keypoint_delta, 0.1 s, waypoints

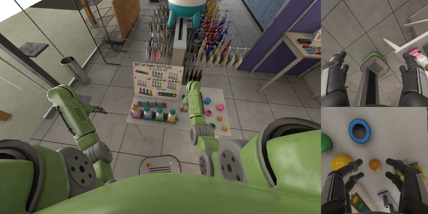R 211 779 448, 0 100 0, -50 0 -87, 53, tips 19 -35 147, 18 35 146, -18 35 146, -18 -35 146. L -425 629 277, 0 100 0, 69 0 72, 126, tips 18 74 147, 18 -74 147, -18 -74 147, -18 74 147. Base. Camera 845, 0 87 50, 100 0 0

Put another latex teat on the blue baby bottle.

R499520500489499480510499518t500512500i500488500m500488500r500511500 L499500500501501499500501500 B500500500
